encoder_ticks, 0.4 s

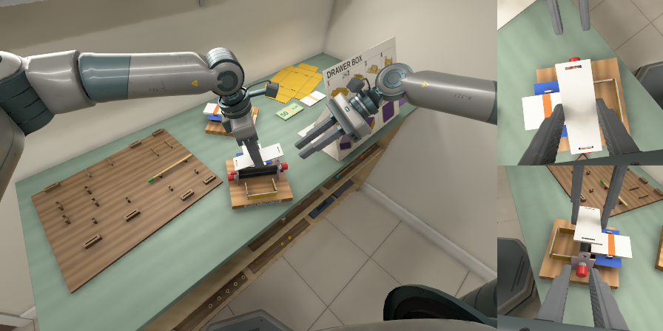R joints 84 73 -91 111 -56 56 119, 526 -275 130, 5 70 -71, 100 -7 0, 28. L joints 94 7 -95 96 -85 68 -7, 542 -148 120, -2 -28 -96, -100 8 0, 47. Torso joints 656. Base. Camera 131 -22 578, 63 -16 -76, -24 -97 0
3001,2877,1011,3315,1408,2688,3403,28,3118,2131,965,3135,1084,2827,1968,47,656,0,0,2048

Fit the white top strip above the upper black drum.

3001,2877,1010,3316,1408,2687,3404,28,3133,2091,945,3103,1092,2870,1975,42,656,0,0,2048
